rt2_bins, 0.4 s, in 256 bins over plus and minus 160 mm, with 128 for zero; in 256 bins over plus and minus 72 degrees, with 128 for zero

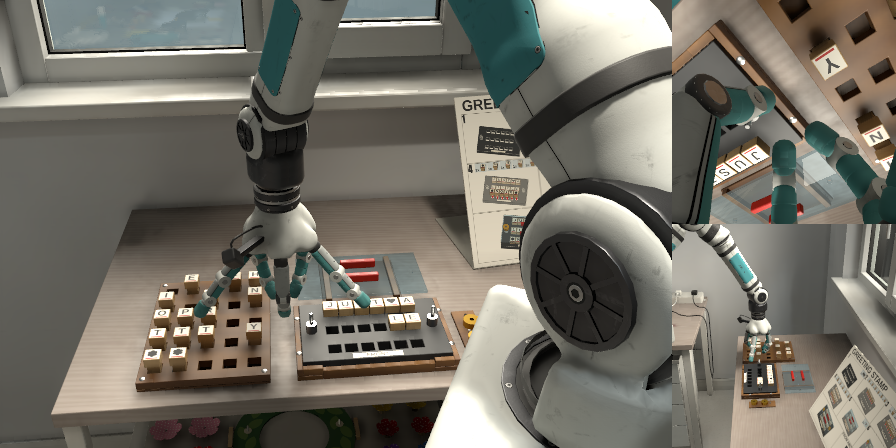R 470 -287 823, -1 -1 -100, 48 -88 0, 30, tips 0 -23 147, 111 -36 131, 14 19 146, -13 19 146, -109 -35 133. Base. Camera 99 367 1350, 35 -80 -48, -92 -40 -1

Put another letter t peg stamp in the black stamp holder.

0 190 163 121 128 128 128 205 128 128 128 128 128 128 128 128 128 128 128 128 127 128 127 128 128 128
